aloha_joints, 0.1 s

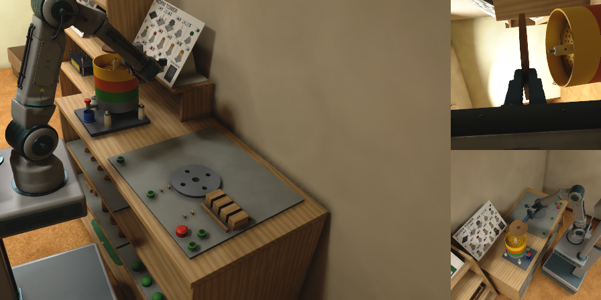R joints -21 13 -11 123 94 79 -45, 444 302 358, 0 99 -13, 0 -13 -99, 7. Torso joints 448. Camera 21 -1099 942, 45 69 -57, 87 -48 11
[-0.374, 0.226, -0.186, 2.143, 1.645, 1.373, -0.786, 0.07, 0.448]

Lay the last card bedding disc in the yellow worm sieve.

[-0.449, 0.328, -0.141, 2.198, 1.859, 1.400, -0.969, 0.00, 0.448]
